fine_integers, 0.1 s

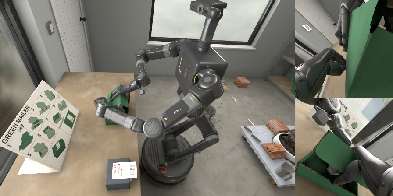R 450 -14 907, 27 3 -96, 96 10 28, 96, tips 16 -8 123, 21 108 123, 4 108 124, -12 106 121, -28 101 104. L 559 3 862, 8 -34 -94, -21 91 -35, 0, tips 14 -48 122, 24 -49 125, 5 -50 125, -13 -51 122, -27 -53 109. Base. Camera 405 765 1624, -13 -74 -66, -99 10 9
45039,-1445,90735,19688,21803,3059,9600,1555,-798,12336,2121,10811,12321,403,10800,12437,-1233,10608,12128,-2796,10144,10390,55885,327,86249,-3528,30282,-5397,0,1434,-4772,12174,2388,-4923,12505,459,-5025,12487,-1269,-5101,12162,-2723,-5300,10933,0,0,0

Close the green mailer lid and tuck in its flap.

45637,-1572,90406,20440,22651,1361,8440,1504,-554,12388,2121,9805,12692,407,9886,12622,-1233,10208,12228,-2795,10345,10289,55611,258,86166,-3461,30310,-5411,20,1864,-6850,11089,1916,-3570,11839,413,-4275,12094,-1270,-5146,12160,-2728,-5293,10934,-13,-16,0
